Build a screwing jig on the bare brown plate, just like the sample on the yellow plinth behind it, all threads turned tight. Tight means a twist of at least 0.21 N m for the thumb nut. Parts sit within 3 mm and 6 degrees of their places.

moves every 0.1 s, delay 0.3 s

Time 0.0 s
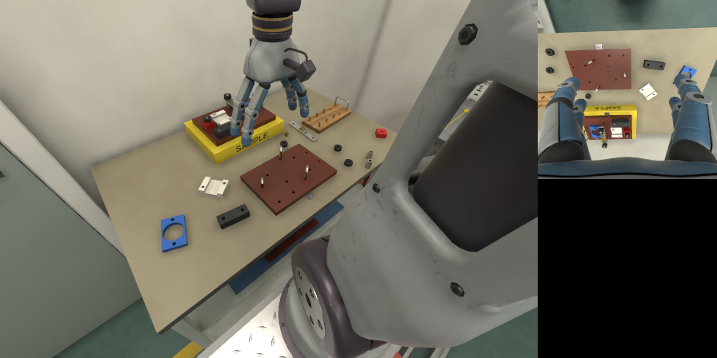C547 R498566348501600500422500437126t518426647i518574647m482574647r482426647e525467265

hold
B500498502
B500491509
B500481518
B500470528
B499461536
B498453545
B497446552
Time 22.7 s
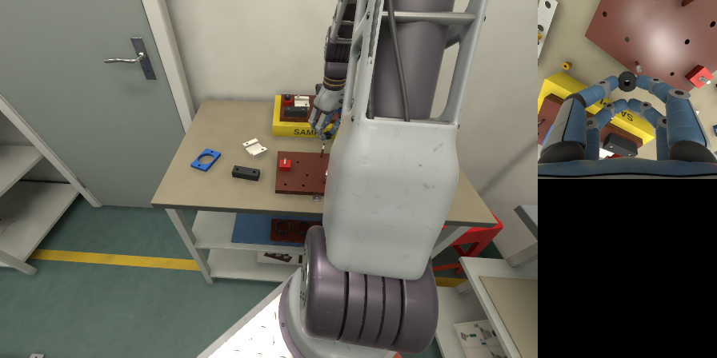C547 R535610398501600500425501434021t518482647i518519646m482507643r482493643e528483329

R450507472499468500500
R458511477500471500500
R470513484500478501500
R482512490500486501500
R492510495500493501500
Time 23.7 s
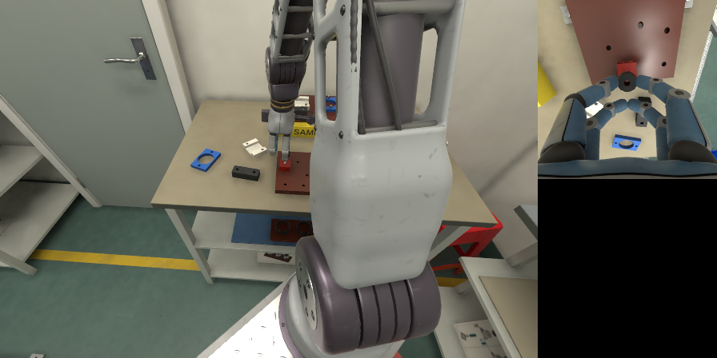C547 R505616381500600500486500401021t518482647i518519646m482507643r482493643e514479322

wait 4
R500501500
R501504501
R501506501
R500506501
R500506500
R500506500
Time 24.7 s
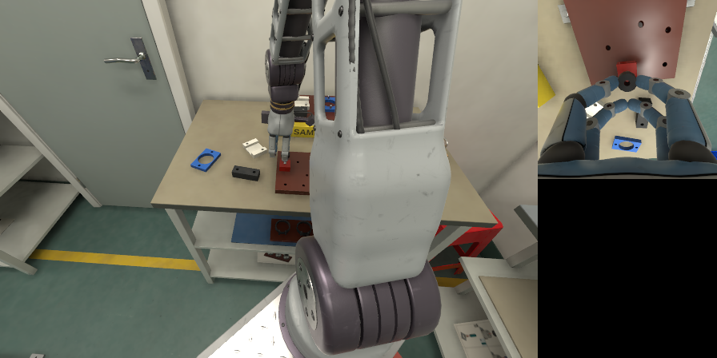C547 R505617381500600500485500401021t518482647i518519646m482507643r482493643e514480324

R500506500
R500506500
R500507500
R500505500
hold
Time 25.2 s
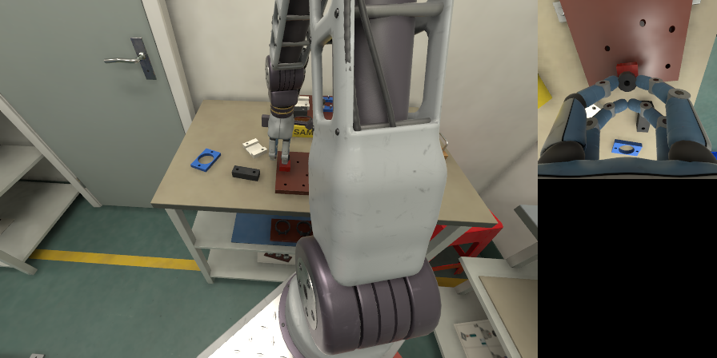C547 R505620381500600500485500401021t518482647i518519646m482507643r482493643e514481326

R500500500
hold
R500500500
Rt500512496i500484495m500497499r500503499
R500500501500506500500t500513495i500483494m500496498r500504498
R501500502500514500500
R501500504500527501500i500482494m500496498
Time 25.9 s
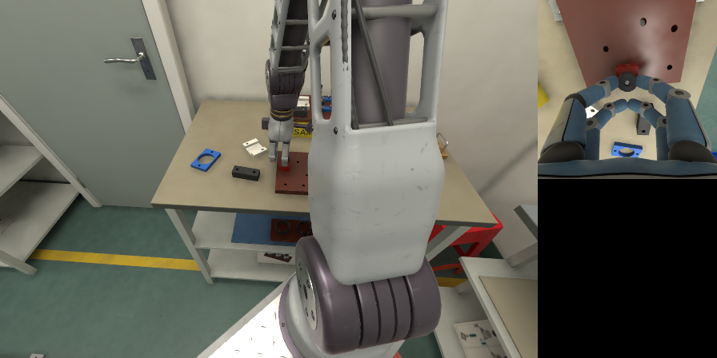C547 R505622381500600500485500401021t518482647i518519647m482507643r482493643e513481327

R503500506500540501500
R504500507499552500500
R506500507499559500500
R508500505500563500500
R509500504500564500500
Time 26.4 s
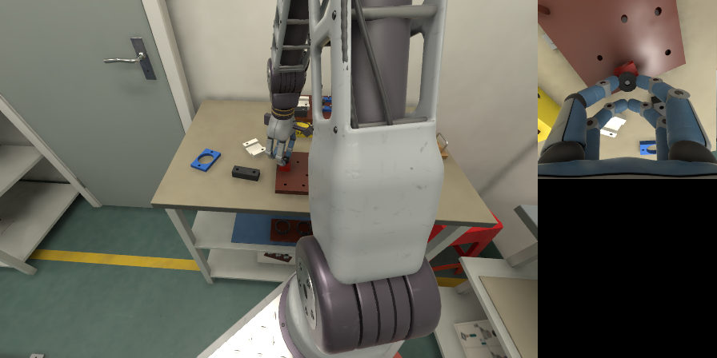C547 R506621383500600500437500422020t518482646i518519647m482506642r482493642e514482328

R510500502500564500500
R510500500500564501500
R509500497500564500500
R508500496500563500500
R507500494500563500500
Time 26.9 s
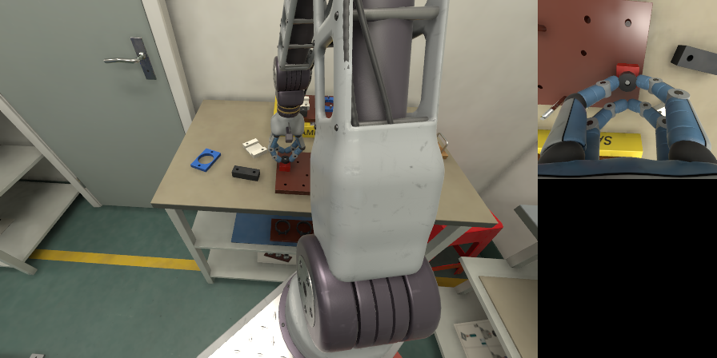C547 R511622385500600500402500520020t518482646i518519647m482506642r482493642e516482329

R506500493500564501500
R505500491500564501500
R502500491500564500500
R500500491500564500500
R498500491500564500500
